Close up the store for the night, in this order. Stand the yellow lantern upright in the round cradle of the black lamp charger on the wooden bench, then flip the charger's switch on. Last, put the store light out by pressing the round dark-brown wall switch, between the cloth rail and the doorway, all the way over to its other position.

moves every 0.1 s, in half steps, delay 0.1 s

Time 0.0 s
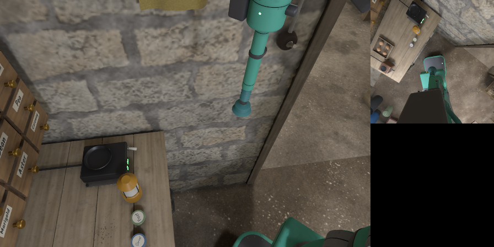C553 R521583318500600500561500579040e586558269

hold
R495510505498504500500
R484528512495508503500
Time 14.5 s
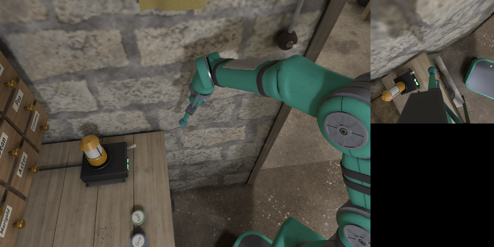C553 R498681388475595517594528481040e565569302

R575424502510502491500
R575426502510502491500
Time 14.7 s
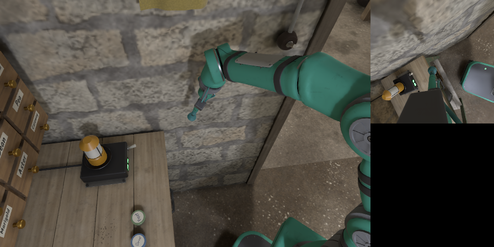C553 R506672389478595522595526481040e570565296

R575424504510502491500
R576424508508502492500
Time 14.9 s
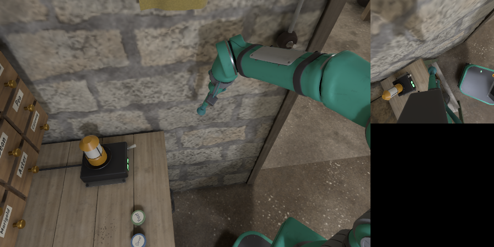C553 R514664389481595526595525481040e575563290

R577426510508502492500
R575428512508502492500
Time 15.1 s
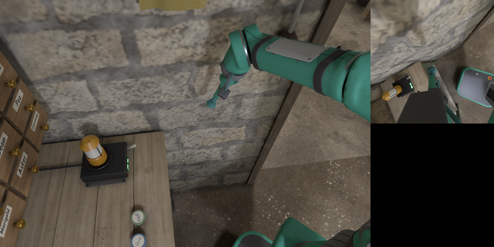C553 R524654390484594530596522482040e578561285

R576426514508502492500
R576428516507502494500
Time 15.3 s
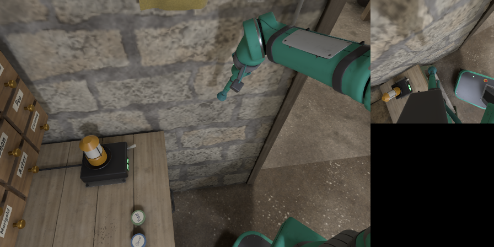C553 R531648392485594532596521482040e581560281

R575428519507502494500
R576430523507502494500
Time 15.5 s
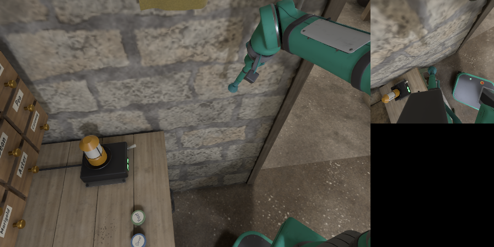C553 R539640394487593535596520482040e583559278

R576430524507502494500
R577430526505502495500
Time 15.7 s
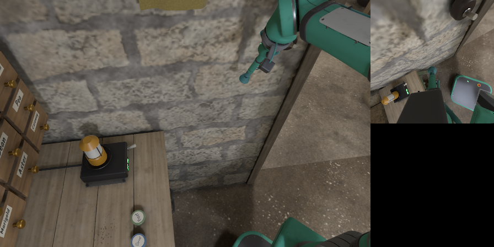C553 R547633396489592537596519482040e585559276

R577432526505502495500
R575432529505502495500
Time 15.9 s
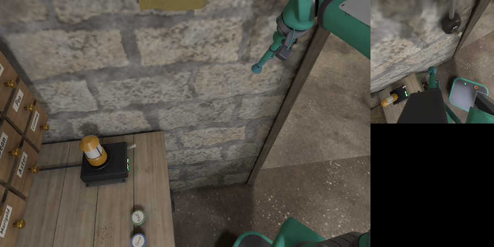C553 R556625399490592539597518481040e585559276

R575432529505500495500
R578436530505500495500
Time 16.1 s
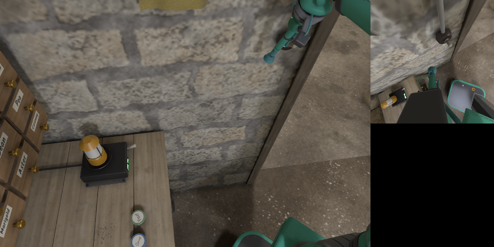C553 R564618403491591540597517482040e586559277

R581452536505502495500
R582470541505502497500
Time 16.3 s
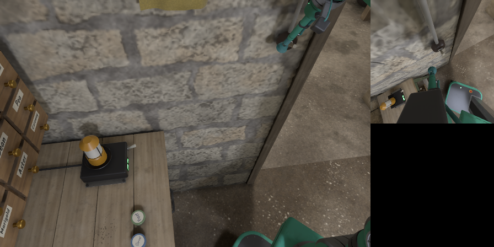C553 R575612408493590542597516482040e586559280

R571504544503502497500
R551532541
